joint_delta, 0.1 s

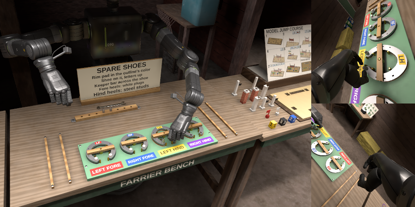R joints 90 66 -72 92 87 -71 6, 524 -357 301, 0 1 -100, 94 35 0, 10, tips 17 29 106, 17 65 108, 7 43 74, -10 40 66, -22 39 59. L joints 66 22 -70 51 91 -54 -43, 617 116 47, 1 0 -100, -50 87 0, 10, tips 17 -29 107, 18 -65 108, 6 -43 73, -10 -41 64, -21 -39 58. Torso joints 380. Base. Camera 1396 -405 920, -72 37 -59, 40 91 7

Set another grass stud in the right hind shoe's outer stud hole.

R500500500500500500500500t500500500i500500500m500500500r500500500l500500500 L523522488552497486547500t500500500i500500500m500500501r500501502l500500500 B500500500
